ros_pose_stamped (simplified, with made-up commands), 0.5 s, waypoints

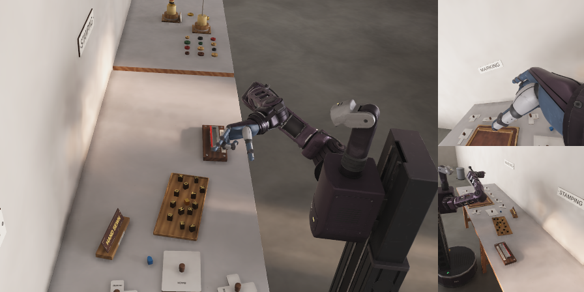R 397 105 1253, 8 92 -39, 99 -1 16, 60, tips 13 -11 103, 13 88 104, 5 37 63, -8 34 56, -18 33 50. Base. Camera 427 1104 1983, 1 -81 -58, -99 -7 9
pose: {position: {x: 0.3966, y: 0.1055, z: 1.2526}, orientation: {x: -0.561, y: -0.615, z: -0.439, w: 0.338}}
gripper: {position: 0.0601}
thumb: {thumb_x: 0.0127, thumb_y: -0.0106, thumb_z: 0.1032}
index: {index_x: 0.0129, index_y: 0.0876, index_z: 0.1043}
middle: {middle_x: 0.0053, middle_y: 0.0366, middle_z: 0.0627}
ring: {ring_x: -0.0085, ring_y: 0.0339, ring_z: 0.0565}
little: {little_x: -0.0184, little_y: 0.0326, little_z: 0.0503}
base: {forward: 0.0000, left: 0.0000, turn_left: 0.000}

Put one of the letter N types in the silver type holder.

pose: {position: {x: 0.3694, y: 0.1123, z: 1.2208}, orientation: {x: -0.576, y: -0.523, z: -0.315, w: 0.544}}
gripper: {position: 0.0600}
thumb: {thumb_x: 0.0125, thumb_y: -0.0103, thumb_z: 0.1033}
index: {index_x: 0.0132, index_y: 0.0890, index_z: 0.1042}
middle: {middle_x: 0.0051, middle_y: 0.0363, middle_z: 0.0632}
ring: {ring_x: -0.0086, ring_y: 0.0340, ring_z: 0.0556}
little: {little_x: -0.0182, little_y: 0.0322, little_z: 0.0507}
base: {forward: 0.0000, left: 0.0002, turn_left: 0.000}
